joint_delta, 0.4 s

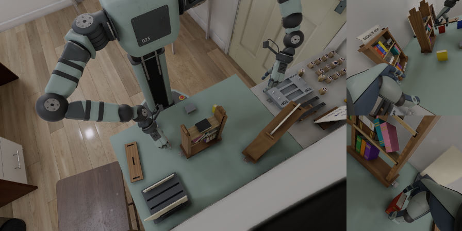R joints 84 49 57 121 22 47 -42, 433 -137 49, -1 21 -98, 100 3 0, 38, tips 13 5 104, 13 74 105, 5 37 62, -8 34 55. L joints 137 54 -12 98 -15 -31 -69, 440 362 145, -17 -25 -95, -82 57 -1, 38, tips 12 -4 105, 12 -73 105, 6 -36 62, -8 -34 55. Torso joints 777. Base. Camera 748 -182 891, -44 14 -89, 46 88 -9

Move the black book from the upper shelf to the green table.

R566601486526502389414501t500500500i500500500m500500500r500500499 L584453512632539630565501t500500500i500500500m500500500r500500499 B500500500
